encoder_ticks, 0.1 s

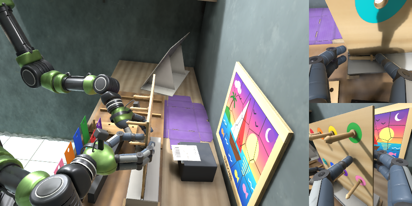R joints 41 20 87 95 -105 17, 634 -393 229, 91 41 0, 41 -91 0, 31, tips 0 -25 145, 12 23 146, -12 23 147. L joints -32 24 79 33 -56 77, 670 -173 71, 73 -20 -65, -31 -95 -6, 61, tips 0 41 146, 12 -38 147, -12 -38 147. Torso joints 586. Base. Camera 565 -845 614, 16 85 -50, 99 -13 9
2513,2272,3040,3123,857,2243,31,0,-25,145,12,23,146,-12,23,147,1682,2319,2952,2427,1416,2920,61,0,41,146,12,-38,147,-12,-38,147,586,0,0,2048

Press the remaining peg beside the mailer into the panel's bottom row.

2513,2272,3040,3123,857,2243,30,0,-25,145,12,23,146,-12,24,147,1682,2319,2951,2423,1415,2921,56,0,37,145,12,-36,146,-12,-36,146,585,0,0,2048
